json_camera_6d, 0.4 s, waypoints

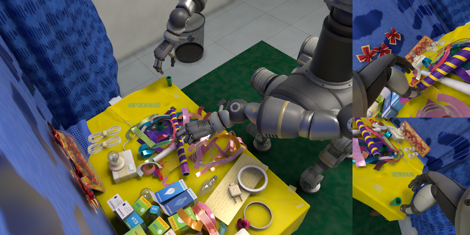R -39 -203 1181, 11 63 77, -80 52 -30, 44, tips 13 11 104, 20 68 105, 5 67 105, -8 34 56, -18 33 50. L 35 76 965, -36 65 67, 92 11 38, 46, tips 12 -10 104, 20 -68 105, 5 -69 105, -8 -34 56, -18 -33 50. Camera 879, -11 -63 -77
{"right": {"position": [-0.039, -0.203, 1.181], "rotation": [0.588, 0.584, -0.560, -0.801, 0.518, -0.301], "gripper": 0.044, "thumb": [0.013, 0.011, 0.104], "index": [0.020, 0.068, 0.105], "middle": [0.005, 0.067, 0.105], "ring": [-0.008, 0.034, 0.056], "little": [-0.018, 0.033, 0.050]}, "left": {"position": [0.035, 0.076, 0.965], "rotation": [-0.177, -0.748, 0.640, 0.916, 0.113, 0.384], "gripper": 0.046, "thumb": [0.012, -0.010, 0.104], "index": [0.020, -0.068, 0.105], "middle": [0.005, -0.069, 0.105], "ring": [-0.008, -0.034, 0.056], "little": [-0.018, -0.033, 0.050]}}

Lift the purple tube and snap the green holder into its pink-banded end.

{"right": {"position": [-0.033, -0.168, 1.223], "rotation": [0.587, 0.581, -0.564, -0.802, 0.512, -0.308], "gripper": 0.044, "thumb": [0.013, 0.011, 0.104], "index": [0.020, 0.068, 0.105], "middle": [0.005, 0.068, 0.105], "ring": [-0.008, 0.033, 0.056], "little": [-0.018, 0.033, 0.051]}, "left": {"position": [0.015, 0.115, 1.004], "rotation": [-0.180, -0.748, 0.639, 0.916, 0.109, 0.386], "gripper": 0.046, "thumb": [0.012, -0.009, 0.104], "index": [0.020, -0.068, 0.105], "middle": [0.005, -0.069, 0.105], "ring": [-0.008, -0.034, 0.055], "little": [-0.018, -0.033, 0.050]}}
